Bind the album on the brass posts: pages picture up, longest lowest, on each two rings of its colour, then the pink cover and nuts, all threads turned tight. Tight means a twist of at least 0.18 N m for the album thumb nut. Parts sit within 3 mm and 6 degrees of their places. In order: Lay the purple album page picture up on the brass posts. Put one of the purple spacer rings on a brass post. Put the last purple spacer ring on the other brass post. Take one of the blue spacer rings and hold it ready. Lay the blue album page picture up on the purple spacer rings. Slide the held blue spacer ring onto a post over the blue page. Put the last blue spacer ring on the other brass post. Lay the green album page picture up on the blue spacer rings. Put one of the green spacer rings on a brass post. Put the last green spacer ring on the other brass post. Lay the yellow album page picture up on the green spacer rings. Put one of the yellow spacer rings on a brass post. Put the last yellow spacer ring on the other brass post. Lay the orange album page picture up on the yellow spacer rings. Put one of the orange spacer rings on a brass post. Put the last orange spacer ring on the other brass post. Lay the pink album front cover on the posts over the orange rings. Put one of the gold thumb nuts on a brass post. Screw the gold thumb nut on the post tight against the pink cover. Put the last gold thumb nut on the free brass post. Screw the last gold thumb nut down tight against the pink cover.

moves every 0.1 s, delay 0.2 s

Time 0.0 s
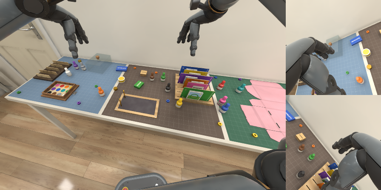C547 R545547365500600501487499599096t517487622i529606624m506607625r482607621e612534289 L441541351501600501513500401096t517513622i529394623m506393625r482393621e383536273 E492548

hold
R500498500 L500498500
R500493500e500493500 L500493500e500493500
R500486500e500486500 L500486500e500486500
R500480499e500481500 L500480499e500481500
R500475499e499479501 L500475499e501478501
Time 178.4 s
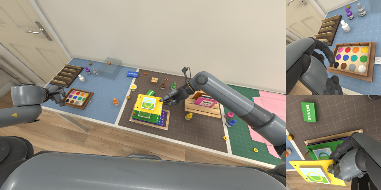C555 R524625326407516468514599508000t516543622i524556624m506556623r487542557e614584260 L389624331500600500547500412015t518476607i526432609m506456575r487460566e377520241 E504556

R499505499
hold
R500500500
R501501500
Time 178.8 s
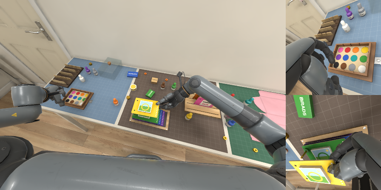C555 R521630325407514467514599503000t516543622i524556624m506556623r487542557e611587262 L389624331500600500547500412015t518476607i526432609m506456575r487460566e377520241 E504556

R500508500500501501500
R500514500499501501500
R499511499
R500504500t505528486i499482492r500501500
hold
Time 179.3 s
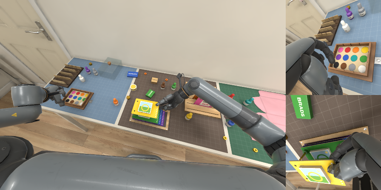C555 R521633325406513468513599503000t516543622i524556624m506556623r487542557e610588262 L389624331500600500547500412015t518476607i526432609m506456575r487460566e377520242 E504556

hold
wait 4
R500500501
hold
hold
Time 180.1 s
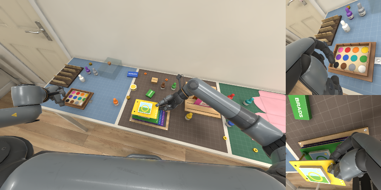C555 R521634325406513468513599503000t516543623i524556624m506556623r486543557e610589262 L389624331500600500547500412015t518476607i526432609m506456575r487460566e377520241 E504556

hold
R500503499500500501500
R499507498499499501500
R499508499
R500506500
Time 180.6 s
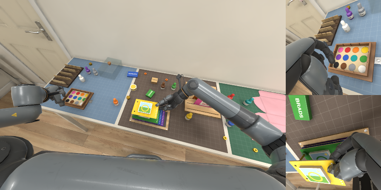C555 R521635325406513468513599503000t516543623i524556624m506556623r486543557e610589262 L389624331500600500547500412015t518476607i526432609m506456575r487460566e377520241 E504556

R501506500
R500506500
R500506500
R500506500
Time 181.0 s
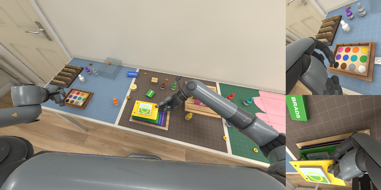C555 R521638325406512467512599502000t516543623i524556624m506556623r486543557e609590262 L389624331500600500547500412015t518476607i526432609m506456575r487460566e377520241 E504556

R500504500
hold
hold
R500500500
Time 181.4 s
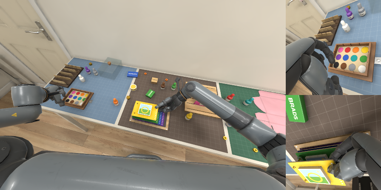C555 R521640325406512467512599502000t516543623i524556624m506556624r486543557e608591262 L389624331500600500547500412015t518476607i526432609m506456575r487460566e377520241 E504556

Rt504522490i499486494m500489495
Rt501508497i500495498m500496498
Rt500499500i500501500m500501500
Rt500499500i500501500m500501500
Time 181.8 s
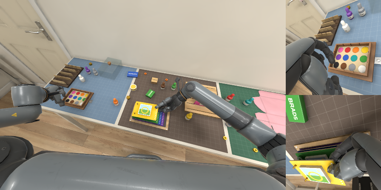C555 R521640325406512467512599502000t516543623i524556624m506556624r486543557e608591262 L389624331500600500547500412015t518476607i526432609m506456575r487460566e377520242 E504556

Rt500499500i500501500m500502500
hold
Rt500499500i500502500m500502500
R499498499500502496500t500489500i501509500m500509500r500499503
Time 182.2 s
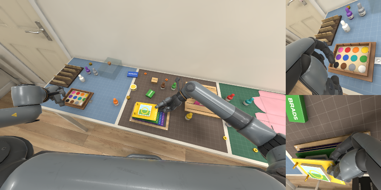C555 R521640325406512467512599502001t516540623i525558624m506558624r486543557e608591262 L389624331500600500547500412015t518476607i526432609m506456575r487460566e377520242 E504556

R498496499501505491500m500510500r500498506
R498494499501506487500m500510500r500497507
R497494498500507486500t500496500m500507500r500499506
R496495498501508485500m500501500
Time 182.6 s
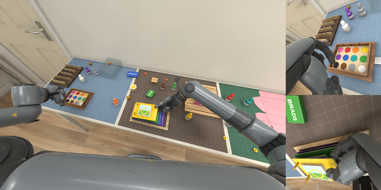C555 R521639325406518470518598502017t516532623i525565624m506565624r487542560e609590262 L389624331500600500547500412015t518476607i526432609m506456575r487460566e377520241 E504556

R497497499502508484500m500496501r500500502
R496499498502510483500m500495501
R496502497503512482500m500496500r500500501
R495504497504512482500
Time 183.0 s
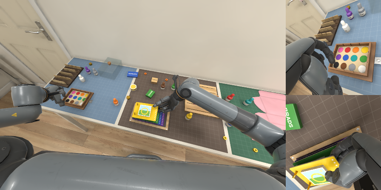C555 R520638325410540481540591501023t516529623i525568625m506569624r487541566e611586264 L389624331500600500547500412015t518476607i526432609m506456575r487460566e377520242 E504556

R495506497504512482500i500498500
R496506498504510485500
R497507499503508489500
hold
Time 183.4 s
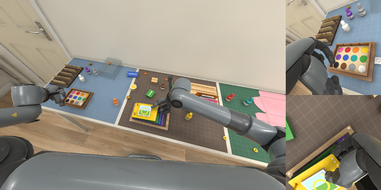C555 R518641325422563499563577496021t516528623i525567625m506566624r487541566e608587267 L389624331500600500547500412015t518476607i526432609m506456575r487460566e377520242 E504556

R500502500500501498500
hold
R500500500500500500500
R501500500
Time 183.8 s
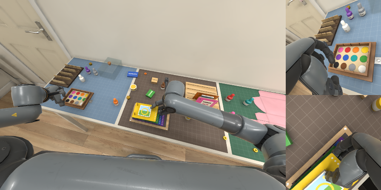C555 R518643325430571506570571494021t516528623i525566625m506566624r487541566e606589269 L389624331500600500547500412015t518476607i526432609m506456575r487460566e377520242 E504556

R506500499
R512500497
R515499496
R516495496
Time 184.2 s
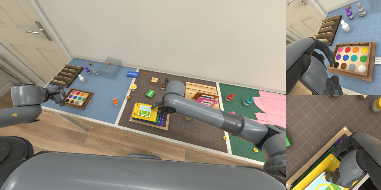C555 R519643325430571506571571494021t516528623i525566625m506565624r487541566e606589269 L389624331500600500547500412015t518476607i526432609m506456575r487460566e377520241 E504556

R513482497
R509470498
R505467499e508485504
R502471499e506487506
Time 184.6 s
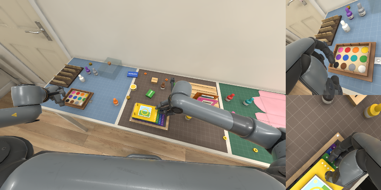C555 R525639323429571507570571494021t516528623i525566625m506565624r487541566e611586265 L389624331500600500547500412015t518476607i526432609m506456575r487460566e377520242 E504556

R500483500
hold
hold
R500500500
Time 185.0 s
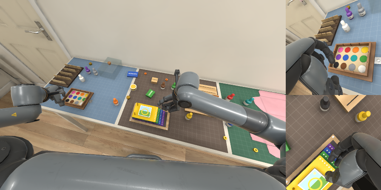C555 R527627323430571507571571494021t516528623i525566625m506565624r487541566e614580267 L389624331500600500547500412015t518476607i526432609m506456575r487460566e377520241 E504556

hold
Rt500495502i500506502m500497498
Rt500483503i502519503m500485486
Rt500470501i503530501m500478468
Rt501467497i503531497m500483462
Rt501475496i502520496m500494471
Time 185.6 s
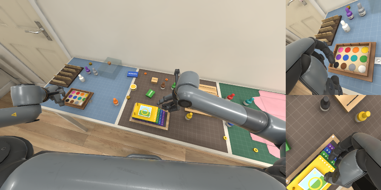C555 R526627323430571506570571494028t516522625i526574627m506559620r487541566e613580267 L389624331500600500547500412015t518476607i526432609m506456575r487460566e377520241 E504556

Rm500499486
Rm500499495
Rm500501496
Rm500501496
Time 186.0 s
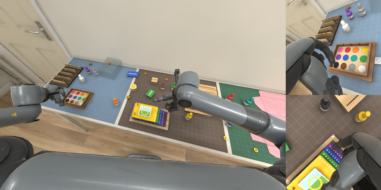C555 R526627323430571506570571493068t517489622i529605624m506543580r487541566e613580267 L389624331500600500547500412015t518476607i526432609m506456575r487460566e377520241 E504556

hold
hold
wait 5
R500492500
R500483500
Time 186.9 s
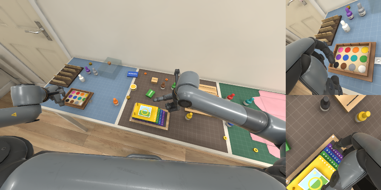C555 R526627323430571506570571493071t517487622i529605624m506543575r487541566e613580267 L389624331500600500547500412015t518476607i526432609m506456575r487460566e377520241 E504556

R500475500
R500470500
R500473500
R500481500
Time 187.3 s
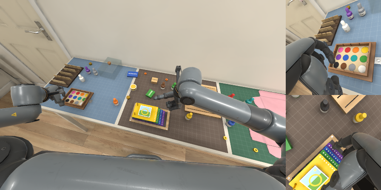C555 R526621323430571507570571493071t517487622i529605624m506543575r487541566e614578268 L389624331500600500547500412015t518476607i526432609m506456575r487460566e377520241 E504556

R500490500
hold
hold
hold
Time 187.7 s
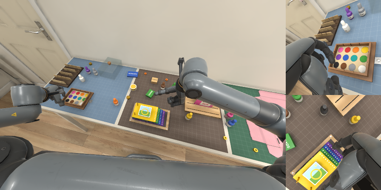C555 R526613323430571507570571494071t517487622i529605624m506543575r487541566e614576270 L389624331500600500547500412015t518476607i526432609m506456575r487460566e377520241 E504556

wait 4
R501500500500499500500
R502501500500498499500
R504502501499497499500
R507504501499495499500
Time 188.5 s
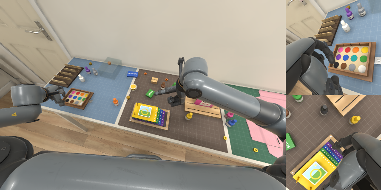C555 R527612323430571506571571494071t517487622i529605624m506543575r487541566e614576270 L389624331500600500547500412015t518476607i526432609m506456575r487460566e377520241 E504556

R510505501499493498500
R512505502498491498500
R514506502498489498500
R516507502497487498500
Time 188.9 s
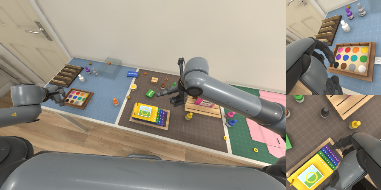C555 R530614323431573499573569499071t517487622i529605624m506543575r487541566e615575269 L389624331500600500547500412015t518476607i526432609m506456575r487460566e377520241 E504556

R519507501497486498500
R521507501496484499500e503497495
R523507500496483499500
R525507499495481500500
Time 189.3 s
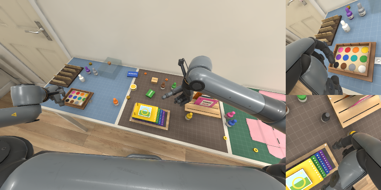C555 R538617323435574482573567510071t517487622i529605624m506543575r487541566e617572268 L389624331500600500547500412015t518476607i526432609m506456575r487460566e377520241 E504556

R528506499495480500500
R530505498494479502500
R532503497494478503500
R533501496494478505500
